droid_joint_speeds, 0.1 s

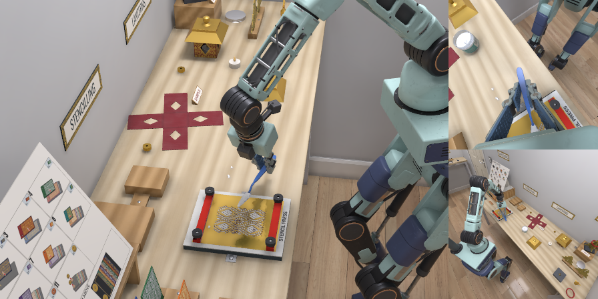R joints -14 41 5 96 -19 66 -21, 452 66 73, -27 -34 -90, -77 63 -1, 14. Torso joints 357. Base. Camera 739 1319 1157, -11 -77 -63, -99 17 -3

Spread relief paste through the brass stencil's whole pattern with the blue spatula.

[0.58, -0.07, -0.35, 0.19, 0.63, -0.08, 0.62, 0.96, 0.000, 0.000, 0.000, 0.00]
